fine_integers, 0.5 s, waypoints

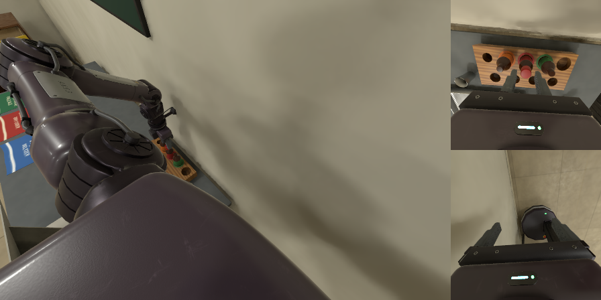R 155 -465 252, 0 0 -100, -100 0 0, 110. L 249 622 142, 0 0 -100, 1 -100 0, 38. Base. Head 48 54. Camera 102 55 803, 40 43 -81, 74 -67 0
15496,-46542,25175,22167,-22212,3,11000,24906,62226,14226,-31395,-101,-1,3762,0,0,0,8304,9402

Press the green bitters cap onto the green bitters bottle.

15513,-46552,25167,22163,-22211,1,11000,24923,62166,15229,-31486,-102,20,3762,-4,-2,0,8304,9402
